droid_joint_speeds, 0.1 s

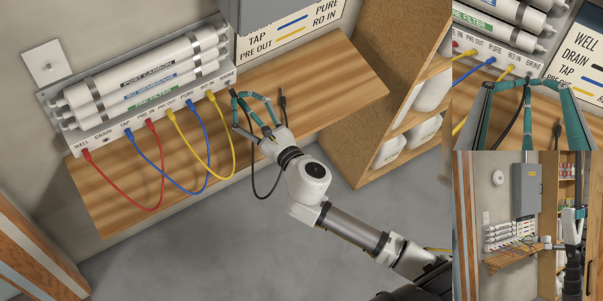R joints 2 29 -27 105 -40 -30 166, 670 -218 875, 98 5 -20, 2 -99 -15, 10, tips 0 -12 200, 9 5 199, -10 6 199. Torso joints 354. Base. Camera 61 162 2092, 37 -21 -90, -49 -87 0

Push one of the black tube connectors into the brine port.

[-0.01, -0.12, 0.09, -0.02, 0.10, 0.05, -0.21, 1.00, 0.000, 0.012, -0.003, -0.009, -0.003, -0.006, 0.000, 0.000, 0.000, 0.004, 0.000, 0.000, 0.00]
